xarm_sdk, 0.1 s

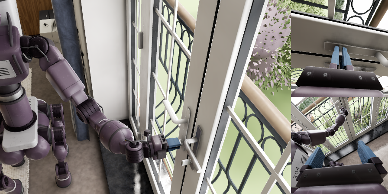R 469 -111 1178, 24 93 -28, 92 -30 -24, 94. L 732 724 975, 1 100 0, 0 0 100, 8. Camera 1401 382 1862, -72 22 -66, 27 96 2
right.set_servo_cartesian([468.6, -111.4, 1178.5, -139.3, -68.6, 33.0])
right.set_gripper_position(850)
left.set_servo_cartesian([732.1, 723.7, 975.0, 90.0, 0.0, 179.5])
left.set_gripper_position(72)

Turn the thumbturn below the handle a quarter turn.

right.set_servo_cartesian([468.4, -111.5, 1178.5, -139.3, -68.6, 33.0])
left.set_servo_cartesian([731.5, 724.9, 976.9, 90.0, -23.0, 179.5])
left.set_gripper_position(4)
